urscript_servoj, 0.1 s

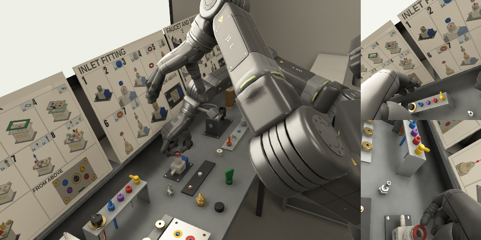R joints 115 35 -102 95 -89 53 -156, 558 -72 69, 0 0 -100, 77 63 0, 10, tips 17 29 107, 18 63 108, 7 44 67, -9 41 59, -21 41 54. L joints 138 21 -85 76 93 -98 56, 500 66 350, 0 0 -100, -100 0 0, 96, tips 15 12 123, 21 -106 124, 4 -106 125, -13 -107 122, -28 -104 102. Torso joints 225. Base. Camera 340 647 638, 23 -83 -51, -97 -23 -6
servoj([1.9994, 0.6080, -1.7886, 1.6526, -1.5568, 0.9163, -2.7281]) # right
rq_move(229) # right
set_thumb([0.017, 0.029, 0.107]) # right
set_index([0.018, 0.063, 0.108]) # right
set_middle([0.007, 0.044, 0.067]) # right
set_ring([-0.009, 0.041, 0.059]) # right
set_little([-0.021, 0.041, 0.054]) # right
servoj([2.4103, 0.3587, -1.4804, 1.3312, 1.6232, -1.7087, 0.9815]) # left
rq_move(0) # left
set_thumb([0.015, 0.012, 0.123]) # left
set_index([0.021, -0.106, 0.124]) # left
set_middle([0.004, -0.106, 0.125]) # left
set_ring([-0.013, -0.107, 0.122]) # left
set_little([-0.028, -0.104, 0.102]) # left
set_torso([0.225])
set_base([0.000, 0.000, 0.0000])

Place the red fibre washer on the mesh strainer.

servoj([1.9918, 0.6070, -1.7924, 1.6539, -1.5664, 0.9088, -2.7233]) # right
rq_move(255) # right
set_thumb([0.017, 0.030, 0.106]) # right
set_index([0.019, 0.059, 0.106]) # right
set_ring([-0.010, 0.040, 0.060]) # right
set_little([-0.021, 0.040, 0.054]) # right
set_base([0.000, 0.000, -0.0001])
